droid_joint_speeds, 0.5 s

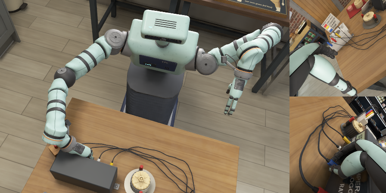R joints 98 54 -56 55 144 -98 -32, 687 -197 45, 0 0 -100, 11 99 0, 7, tips 13 29 104, 20 48 105, 6 49 105. L joints 65 140 -8 120 151 -83 58, 417 309 275, 0 0 -100, -100 0 0, 81, tips 13 10 103, 18 -89 104, 3 -90 105. Torso joints 81. Base. Camera 1040 31 1110, -56 -4 -83, -21 97 9

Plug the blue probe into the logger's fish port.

[0.03, -0.08, 0.00, -0.19, 0.02, -0.07, -0.07, 1.00, 0.001, 0.000, -0.001, -0.001, 0.000, 0.001, 0.000, 0.000, 0.000, -0.04, -0.01, 0.02, -0.01, -0.01, 0.01, 0.00, 0.00, 0.000, 0.000, 0.000, 0.000, 0.000, 0.000, 0.000, 0.000, 0.000, 0.000, 0.000, 0.000, 0.000]
